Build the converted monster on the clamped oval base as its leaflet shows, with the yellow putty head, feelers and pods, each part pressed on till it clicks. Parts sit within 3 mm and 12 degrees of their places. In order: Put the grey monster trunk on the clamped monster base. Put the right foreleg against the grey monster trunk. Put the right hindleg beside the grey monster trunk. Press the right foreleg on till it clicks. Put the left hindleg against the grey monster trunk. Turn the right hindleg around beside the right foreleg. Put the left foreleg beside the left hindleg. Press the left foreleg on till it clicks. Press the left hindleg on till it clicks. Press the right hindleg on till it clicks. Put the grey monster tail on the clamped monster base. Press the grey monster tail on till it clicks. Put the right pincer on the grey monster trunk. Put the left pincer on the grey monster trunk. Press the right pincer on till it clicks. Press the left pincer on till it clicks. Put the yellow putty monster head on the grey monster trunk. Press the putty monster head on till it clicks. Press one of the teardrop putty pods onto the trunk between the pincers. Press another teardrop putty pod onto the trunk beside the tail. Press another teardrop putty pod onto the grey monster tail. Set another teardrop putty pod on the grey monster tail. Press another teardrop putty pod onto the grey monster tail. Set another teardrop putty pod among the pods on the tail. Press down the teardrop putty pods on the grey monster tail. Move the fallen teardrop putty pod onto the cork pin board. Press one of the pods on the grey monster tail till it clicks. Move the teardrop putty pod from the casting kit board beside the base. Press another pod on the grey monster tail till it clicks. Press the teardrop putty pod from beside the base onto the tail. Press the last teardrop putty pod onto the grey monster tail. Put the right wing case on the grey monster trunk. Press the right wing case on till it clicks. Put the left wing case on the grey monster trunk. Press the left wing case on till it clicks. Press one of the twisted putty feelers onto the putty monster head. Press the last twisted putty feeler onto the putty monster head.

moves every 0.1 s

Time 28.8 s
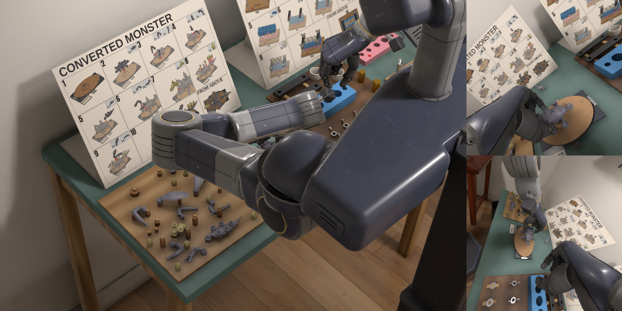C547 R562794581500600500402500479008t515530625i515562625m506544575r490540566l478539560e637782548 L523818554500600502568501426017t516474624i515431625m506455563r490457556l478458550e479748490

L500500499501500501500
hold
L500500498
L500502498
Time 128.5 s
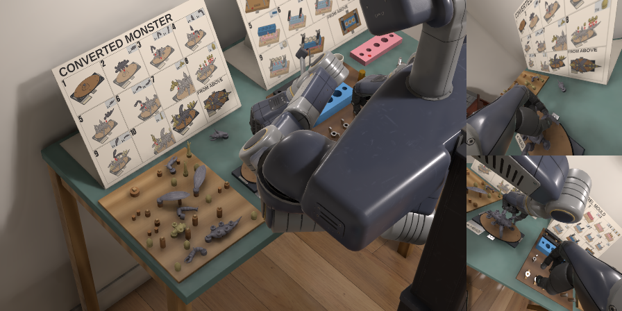C547 R578803563500600500433500574006t515532625i515562626m506544574r490540566l479539560e588794483 L521822567491600504598508520000t515463624i516441626m507456567r490458560l479460554e521768499

Lt500498499i500502499
Lt499500500i500501500
Lt500502500i500498500
Lt500503500i499497500
Lt500504500i499496500
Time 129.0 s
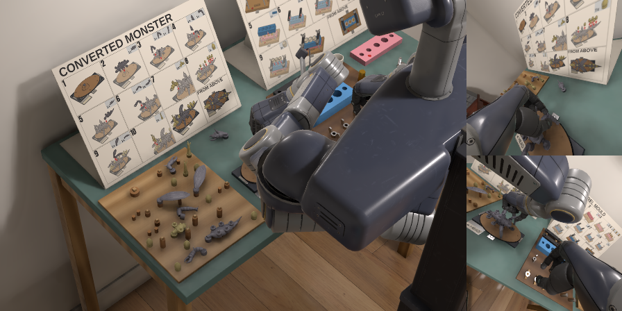C547 R578803563500600500433500574006t515532625i515562626m506544574r490540566l479539560e588794483 L521822567491600504598508520002t515465625i516440626m507456567r490458560l479460554e521768499

Lt500504500m500500501r500500501l500500501
Li500499500m500500502r500500502l500501502
Ll500501504
Lm499500502r500500502l500501504
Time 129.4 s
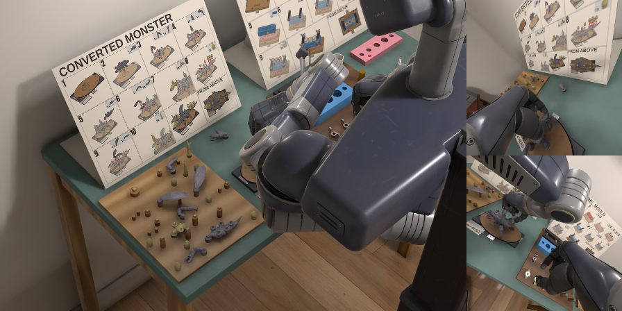C547 R578803563500600500433500574006t515532625i515562626m506544574r490540566l479539560e588794483 L521822567491600504598508520007t515469624i515437626m507456569r490458562l479461556e521768499

Lm499500502r500500502
L500498499m500500502
L500494499m500500502r500500502
L500488499m500500502
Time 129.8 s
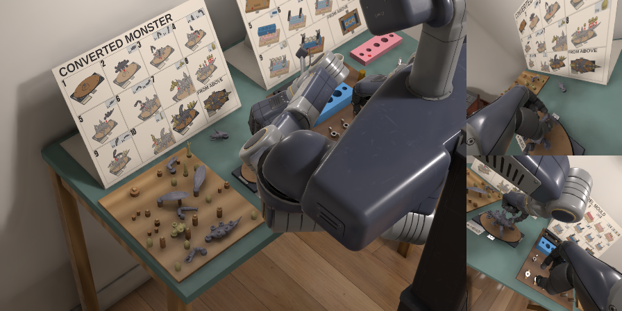C547 R578803563500600500433500574006t515532625i515562626m506544574r490540566l479539560e588794483 L522821567491600504598508520007t515469624i515437626m506457571r490458563l478461559e521768499

L500482499m500500502r500501501l501500501
L497481496500503501500m500500502r500501501
L493483490499509501500m500500502e478505493
L487489482497517502500r500501501
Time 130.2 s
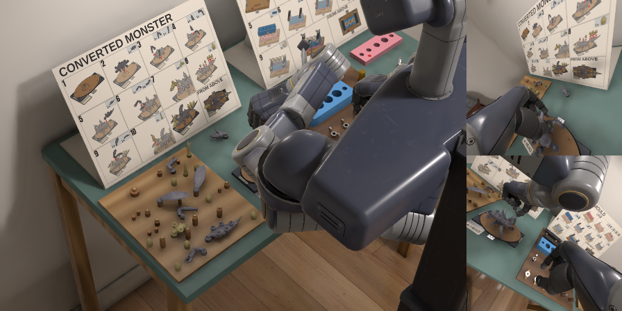C547 R578804563500600500433500574006t515532625i515562626m506544574r490540566l479539560e588794483 L520813566490599504599509514007t515469624i515437626m506457573r490459565l479461560e516768498

L481495476496524503500
L479499472496528504500
L479500470496530504500
L479500470495531504500e460515455
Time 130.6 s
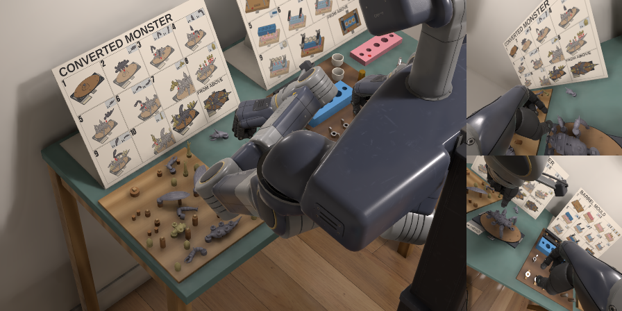C547 R578803563500600500433500574006t515532625i515562626m506544574r490540566l479539560e588794483 L511812555487599503595514474007t515469624i515437626m506457574r490460566l479461560e499778483

L478500471495531504500e462510453
L478499471494530504500e465507450
L478499471494530503500e469503448
L478499471493530503500e470497446
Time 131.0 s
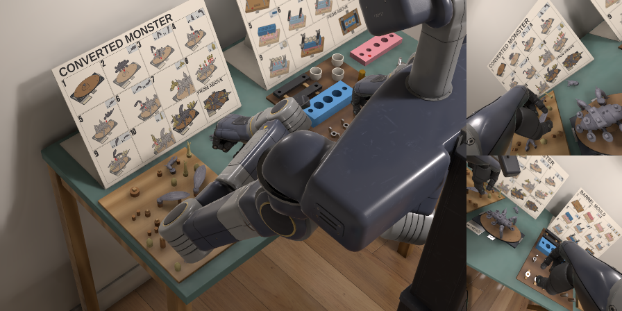C547 R578803563500600500433500574006t515532625i515562626m506544574r490540566l479539560e588794483 L502812542482598502572514432007t515469624i515437626m506457574r490460566l479461560e483781461

L478500471493529504500e470490446
L477500471493529504500e470482447
L477500471492530503500e470474448
L478500471492529503500e472466451
